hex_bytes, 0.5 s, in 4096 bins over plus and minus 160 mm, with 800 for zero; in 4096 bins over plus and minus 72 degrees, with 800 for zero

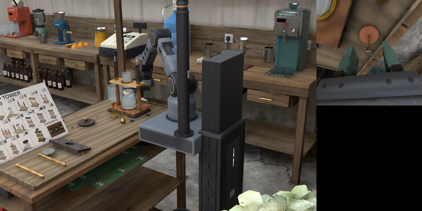R -97 745 2235, -1 100 0, -4 0 100, 49. Base. Camera 833, -1 34 94, 100 4 0

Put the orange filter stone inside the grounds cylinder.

800800806800800800A2A800800800
